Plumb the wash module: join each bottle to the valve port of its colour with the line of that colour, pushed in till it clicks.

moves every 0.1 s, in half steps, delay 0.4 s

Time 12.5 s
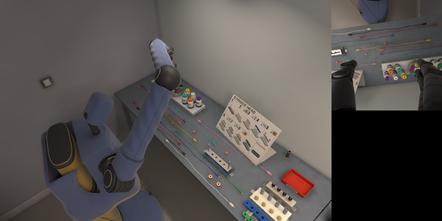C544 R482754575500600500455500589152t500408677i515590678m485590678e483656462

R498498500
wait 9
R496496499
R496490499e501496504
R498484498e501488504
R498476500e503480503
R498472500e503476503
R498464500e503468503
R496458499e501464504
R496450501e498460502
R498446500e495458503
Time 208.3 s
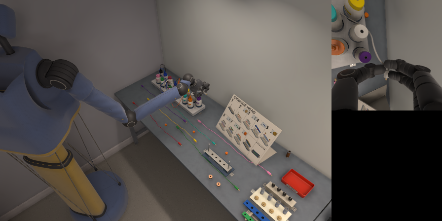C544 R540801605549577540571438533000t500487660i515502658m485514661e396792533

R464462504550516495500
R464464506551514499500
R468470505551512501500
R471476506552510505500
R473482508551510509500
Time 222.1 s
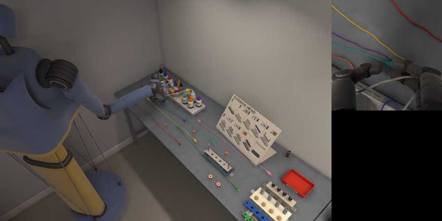C544 R449837623499600500403499523018t500478659i515520660m485517659e348796558

R496504491501428496500t500501500m500512504e507506484
R496504489503428493500m500515505e508508478
R496506489503426493500m500518506e504508483
R494508489503426493500m500520506
R492510493503430493500m500522506
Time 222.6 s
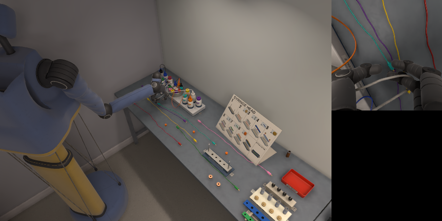C544 R451837623497600499407497463014t500478659i515520660m485510657e350795560

R489512494502436491500m500524506
R487508499502450489500m500512502
R500498498501468494500m500495498
R503500497501482496500m500490498
Rm500492498
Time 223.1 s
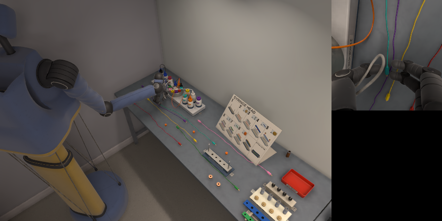C544 R451839621497600500444498417023t500479659i515520660m485528662e349793564

Rm500495499
R498494498500500500500
hold
hold
hold
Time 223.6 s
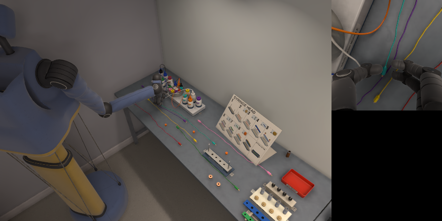C544 R452839621500600500457500410019t500479659i515520660m485521660e350794562

hold
hold
R498498498
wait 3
R495502503500512500500
R491510506500524500500
R487518507500528500500
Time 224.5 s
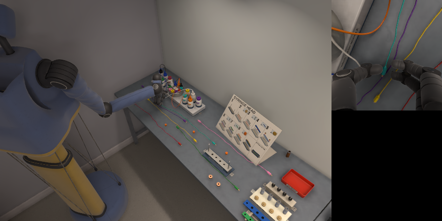C544 R452839621500600500457500410018t500479659i515520660m485520660e350794562

R487524507500528500500
R490528502500520500500
R494528501502510500500
R496520501502504500500
R498512498
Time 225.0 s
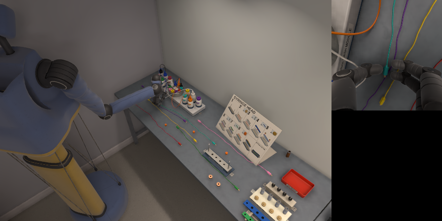C544 R450843623500600499440499420018t500479659i515520660m485520660e351796557

hold
R498500498
Ri500501501m500501501
Rt500504500i500496501m500496501
hold
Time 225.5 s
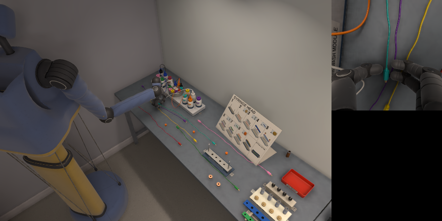C544 R449849623500600500436500423018t500479659i515519659m485520660e353798552

Rt500504500i500496501m500496501
Rt500504500i500495500m500495500
Ri500495500m500495500
Rt500504500
Rt500498500i500496501m500496501
Ri500496501m500501501
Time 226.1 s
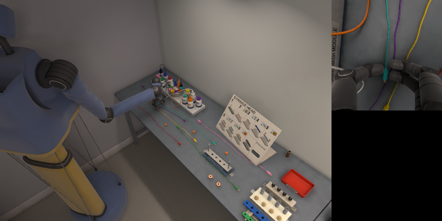C544 R449849623500600500436500423010t500483659i515515660m485516660e353798552

R498500500i500496500
Ri500495500m500502500
Ri500495500
hold
Ri500496501
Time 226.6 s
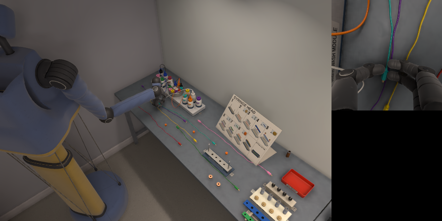C544 R449849623500600500436500423005t500483659i515510660m485512660e353798552

Rt500509496i500496498m500495498
Rt500517490i500490493m500488494
Rt500522486i500485490m500483491
Rt500518489i500487492m500485492
Rm500485492
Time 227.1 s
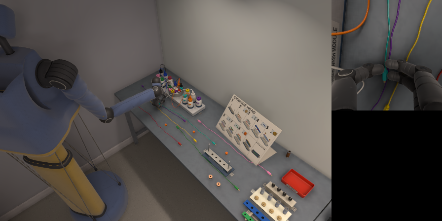C544 R449849623500600500436500423003t500483659i515504659m485513659e353798552

Rt500518488i500486491m500484491
Rm500483491
Rt500518487i500485491
Rt500519487
R498498500500500500500i500484490m500482490
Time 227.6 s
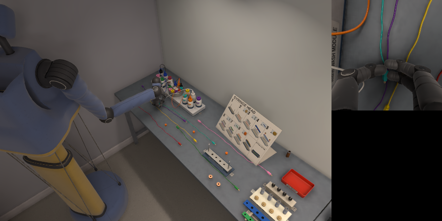C544 R449849623500600500436500423000t500489657i515503658m485511659e353798552

Rt500520486
hold
R498488500
R500470500502504498500
R504448501503514495500t500519487i500484491
